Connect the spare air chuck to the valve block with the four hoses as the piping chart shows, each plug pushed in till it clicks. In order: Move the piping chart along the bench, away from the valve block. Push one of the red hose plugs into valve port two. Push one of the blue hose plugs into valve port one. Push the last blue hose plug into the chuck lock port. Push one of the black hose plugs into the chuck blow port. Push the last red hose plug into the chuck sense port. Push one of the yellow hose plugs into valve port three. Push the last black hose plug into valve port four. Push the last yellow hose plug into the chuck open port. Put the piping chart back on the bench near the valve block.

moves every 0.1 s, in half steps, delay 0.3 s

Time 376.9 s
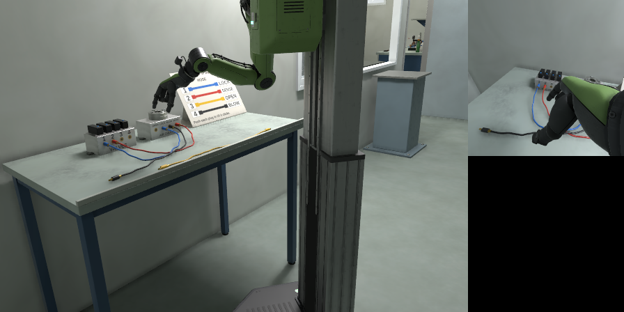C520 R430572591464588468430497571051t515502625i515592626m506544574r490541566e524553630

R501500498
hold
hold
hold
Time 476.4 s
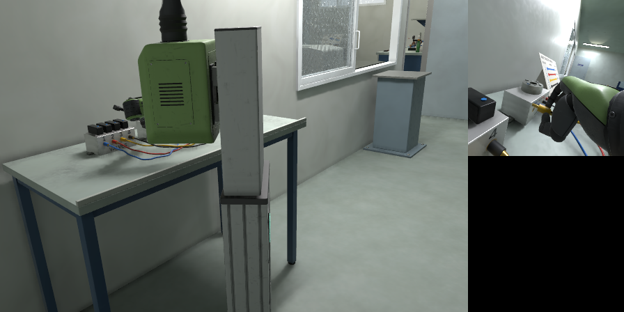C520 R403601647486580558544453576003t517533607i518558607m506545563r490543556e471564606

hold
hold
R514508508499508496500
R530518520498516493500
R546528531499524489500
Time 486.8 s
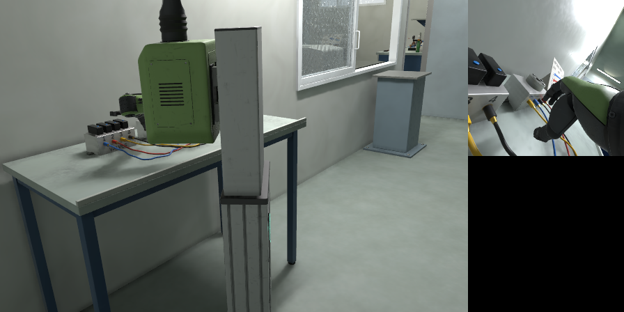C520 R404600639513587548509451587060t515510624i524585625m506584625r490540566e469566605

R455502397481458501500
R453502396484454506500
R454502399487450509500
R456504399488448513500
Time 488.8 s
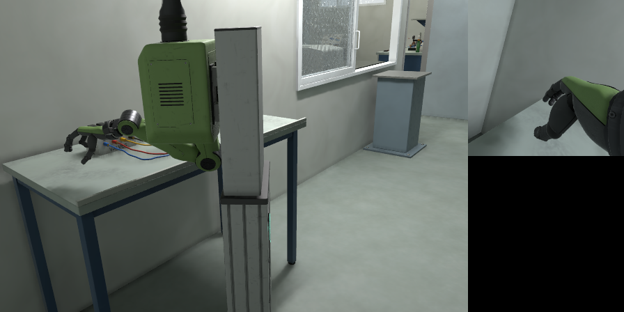C520 R364601549443582491422450538057t515511624i524583625m506583625r490540566e474610560

R502488501e501486502
R500474500e502472501
R500462500e502458501
R500452500e498456501
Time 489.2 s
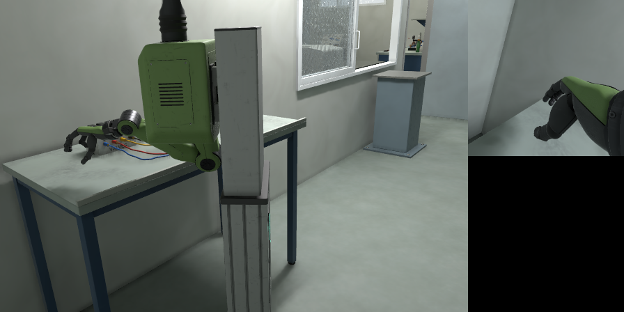C520 R363601549443582491422450539057t515511624i524583625m506583625r490540566e473610560

R500444500e493454502
R500444500e494454500
R500448500e496454501
R498452499e498454501
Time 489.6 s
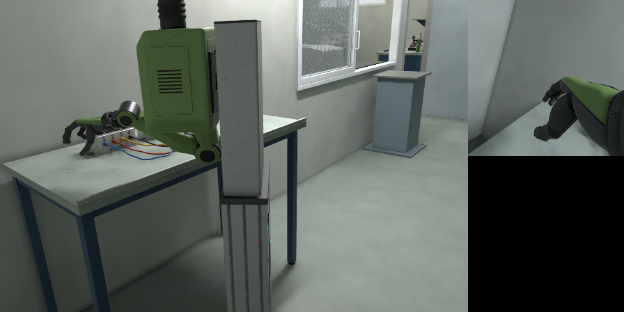C520 R364592549443582491422450539057t515511624i524583625m506583625r490540566e473603560

R498452499e498454501
R499452502e499454502
R499454502e499454502
R500452500e499454502
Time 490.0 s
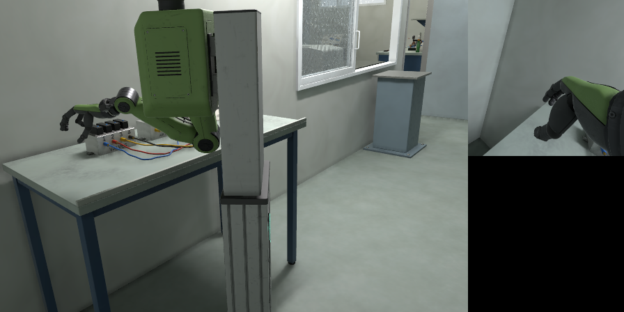C520 R364581549443582491423450539057t515511624i524583625m506583625r490540566e473593560

R500454500e500454500
R500450500e498454501
R500454500e500454500
R500452500e500454500
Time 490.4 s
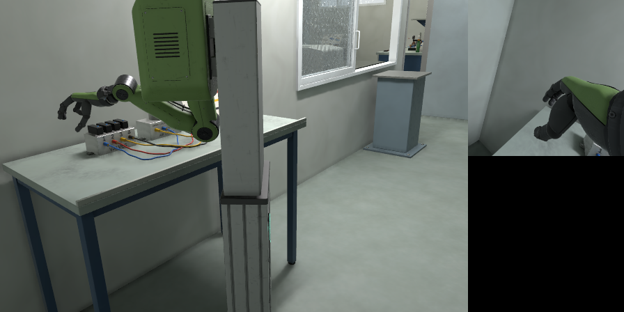C520 R364572549443582491423450539057t515511624i524583625m506583625r490540566e473583560

R500454500e500454500
R500458500e502454501
R500468500e506458500
R500482500e504472499
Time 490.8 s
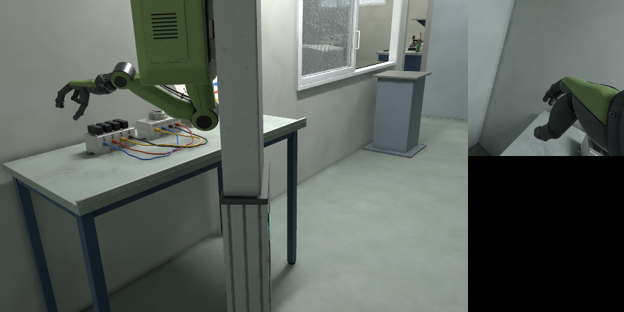C520 R364562549443582491423450539057t515511624i524583625m506583625r490540566e473573560

hold
hold
hold
hold
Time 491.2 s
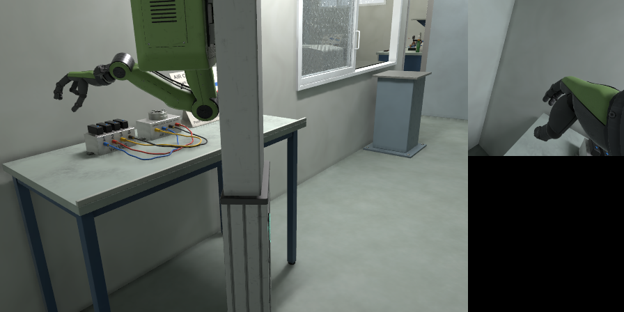C520 R364556549443582491422450539057t515511624i524583625m506583625r490540566e474565560

R500498500
B500500499
B500500494
B500500488
B500500481
B500500475
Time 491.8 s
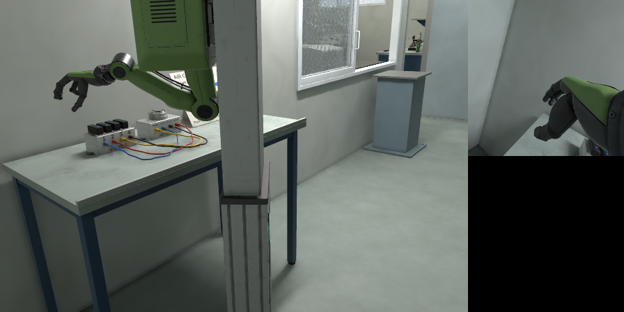C520 R364556549443582491422450539057t515511624i524583625m506583625r490540566e474565560

R501498502 B500500469
B500500464
B500500459
B500500454
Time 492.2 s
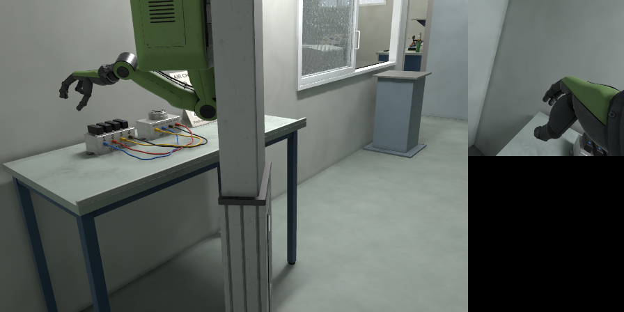C520 R367556554443582494424450542057t515511624i524583625m506583625r490540566e477565560

B500500449
B500500444
B500500439
B500500435
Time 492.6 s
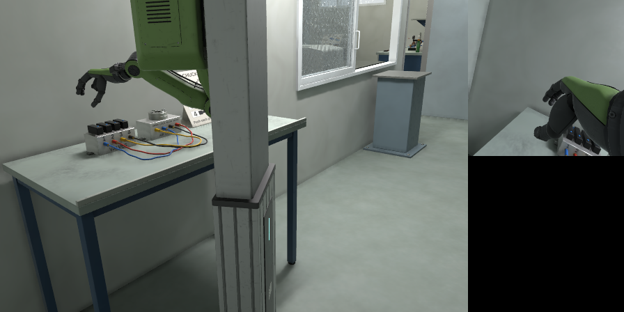C520 R374556565442582499429450549057t515511624i524583625m506583625r490540566e486565560

R502500500 B500500431
B500500427
B500500424
B500500421
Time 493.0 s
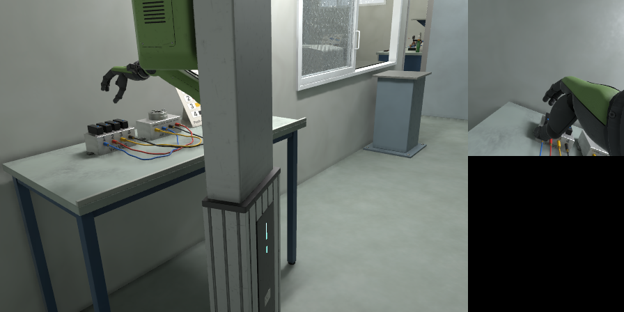C520 R391556583443582510439450562057t515511624i524583625m506583625r490540566e499565558

B500500418
B500500415
R501498502 B500500413
B500500412
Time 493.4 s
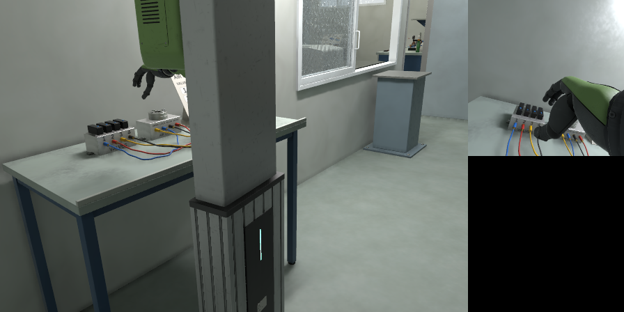C520 R415556599447582522454450573057t515511624i524583625m506583625r490540566e515565552

B500500410
B500500409
B500500408
B500500409
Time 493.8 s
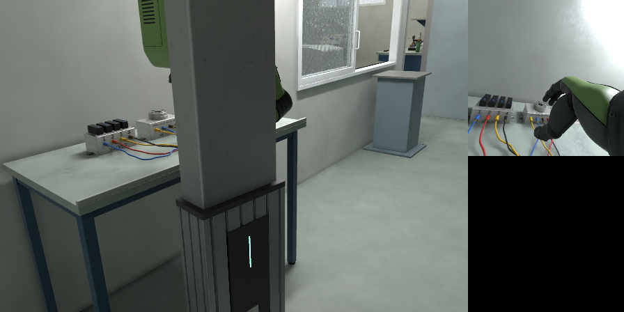C520 R445556611454582534473450582057t515511624i524583625m506583625r490540566e531564541

B500500409
B500500409
B500500410
B500500411
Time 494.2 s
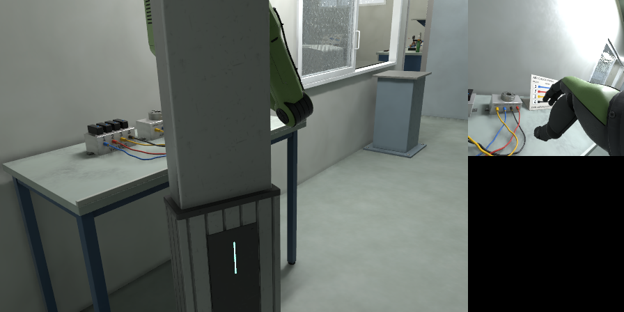C520 R475556615463582544493450586057t515511624i524583625m506583625r490540566e544564525

B500500413
B500500416
B500500418
B500500421
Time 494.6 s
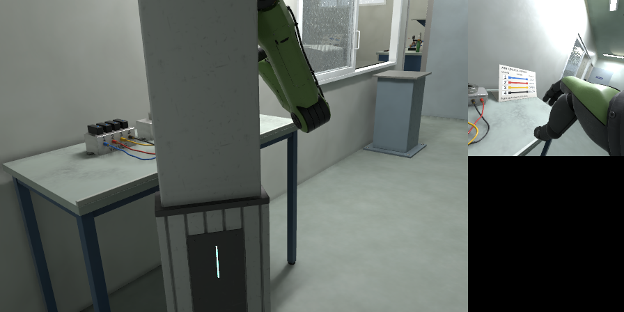C520 R512556611477582553518450585057t515511624i524583625m506583625r490540566e552564507

B500500424
B500500427
R498500502 B500500431
B500500435
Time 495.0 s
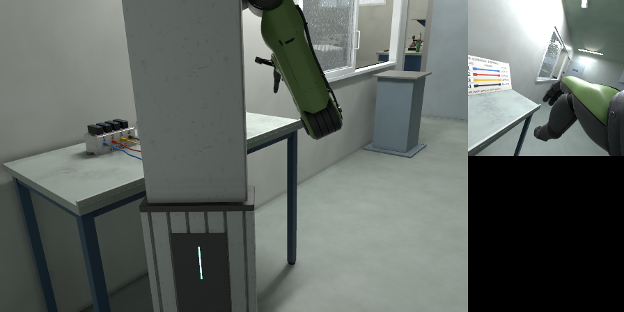C520 R541556599490582557537450578057t515511624i524583625m506583625r490540566e555564489

B500500440
B500500444
B500500450
B500500454
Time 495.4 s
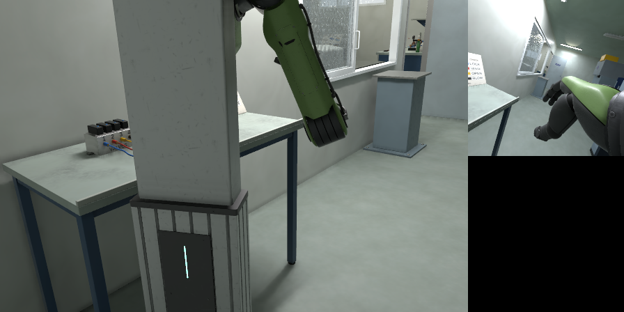C520 R563556584501582558552450569057t515511624i524583625m506583625r490540566e554565474

B500500459
B500500465
B500500471
R498500502 B500500476
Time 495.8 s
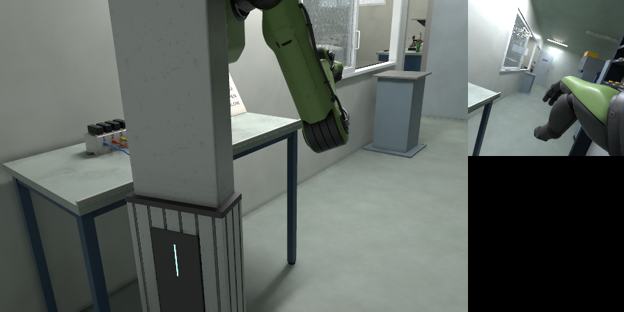C520 R575556572509582557561450562057t515511624i524583625m506583625r490540566e552565462

B500500482
R498500502 B500500488
B500500494
B502500498
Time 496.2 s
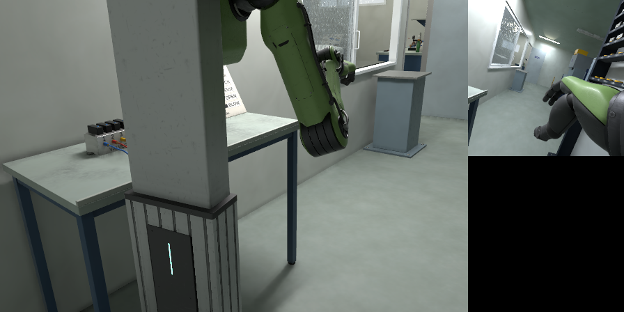C520 R584556561515582556567450555057t515511624i524583625m506583625r490540566e549565456

B508500500
B517500501
B526500501
B535500501
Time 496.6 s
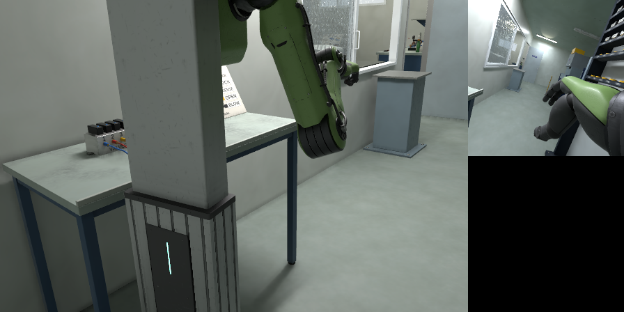C520 R585556559516582555568450554057t515511624i524583625m506583625r490540566e548565455

B543500500
B550500500
B555500500
B561500501
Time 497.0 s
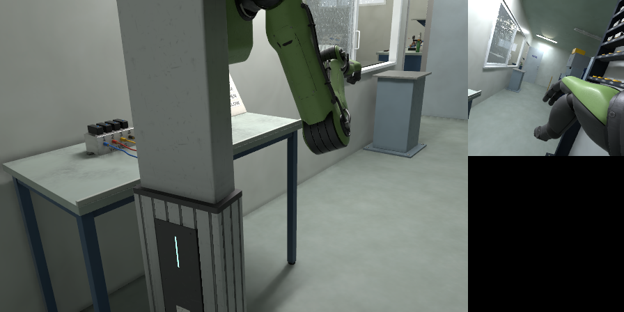C520 R589556565516582556568450554057t515511624i524583625m506583625r490540566e553565463

B566500501
B571500500
B573500500
B575500500
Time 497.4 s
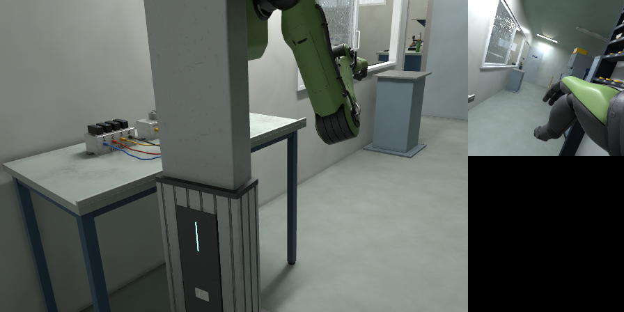C520 R601556586516582555568450554057t515511624i524583625m506583625r490540566e565565482

B575500501
B575500501
B573500501
B570500500
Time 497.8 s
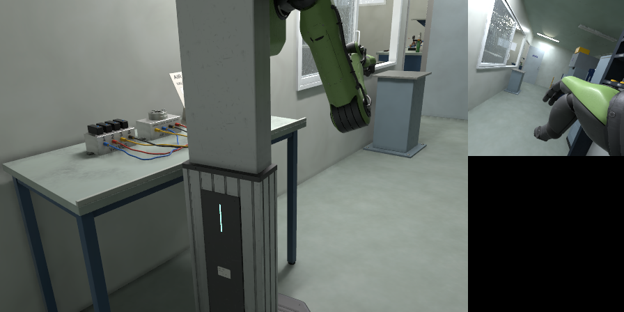C520 R617556612516582555568450554057t515511624i524583625m506583625r490540566e580565508

B566500500
B562500500
B556500501
B550500501
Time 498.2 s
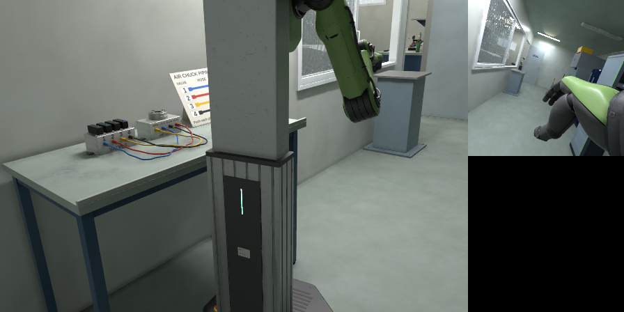C520 R632557639516582555568450554057t515511624i524583625m506583625r490540566e595565534

B543500501
B535500500
B526500500
B517500500
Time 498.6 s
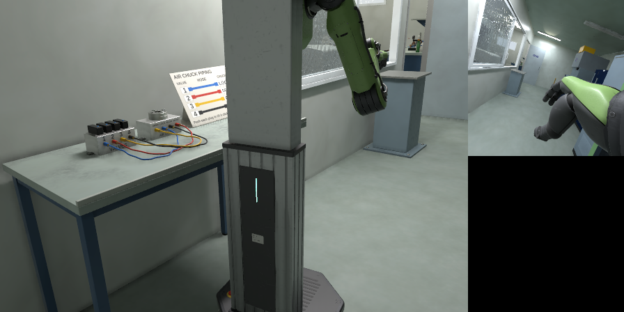C520 R644557659516582555568450554057t515511624i524583625m506583625r490540566e607565555

B509500500
B503500502
B502500509
B503500518
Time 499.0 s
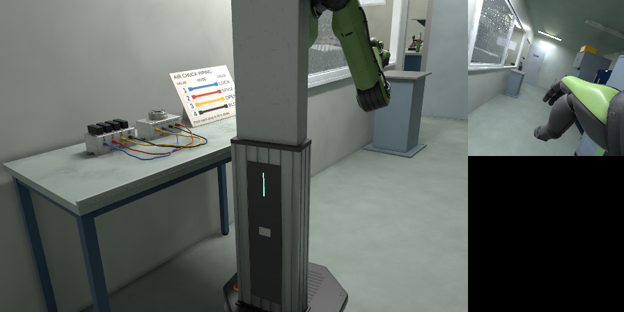C520 R649557669516582555568450554057t515511624i524583625m506583625r490540566e613565565

B505501527
R501500506 B507501536
B509501544
R498500502 B511501551
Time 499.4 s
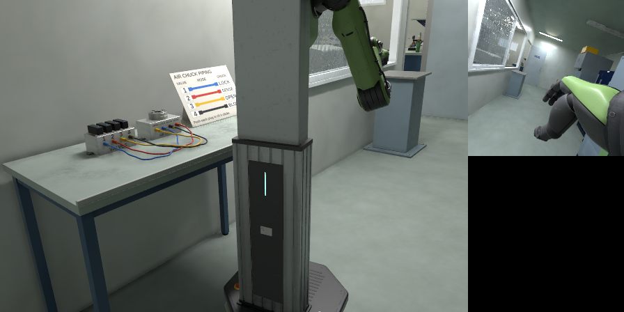C520 R648556672515582556567450555057t515511624i524583625m506583625r490540566e614565568

B512501558
R498500502 B514501564
B515501570
B516501575
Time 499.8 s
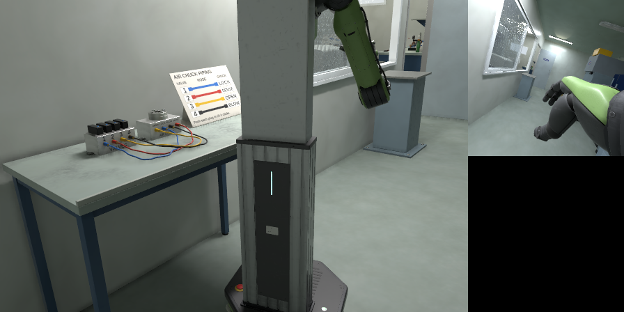C520 R639556688508582557559450563057t515511624i524583625m506583625r490540566e618565580

B516502579
B517502582
B517502584
R498500501 B518502585
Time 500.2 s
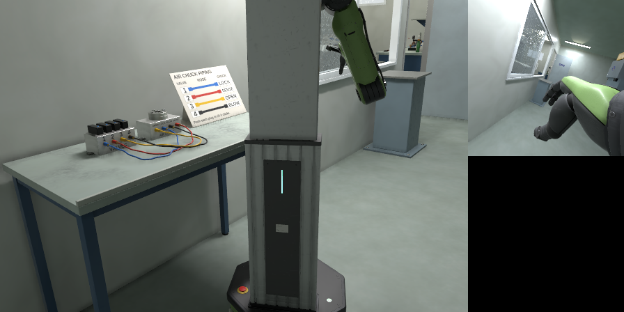C520 R624556708498582558548450572057t515511624i524583625m506583625r490540566e621565601

B518502587
B518502586
B517502585
B517502583
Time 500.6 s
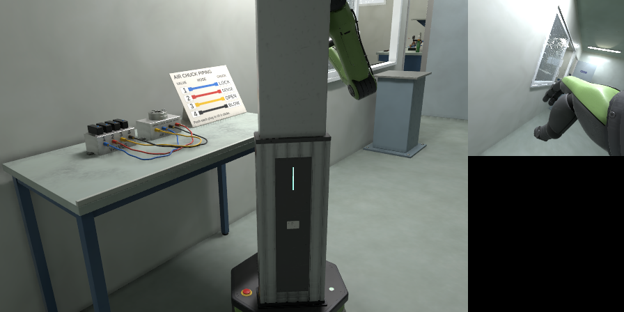C520 R598556731484582556529450582057t515511624i524583625m506583625r490540566e620565626

B517502580
B516502576
R500500500 B515502571
B513502566
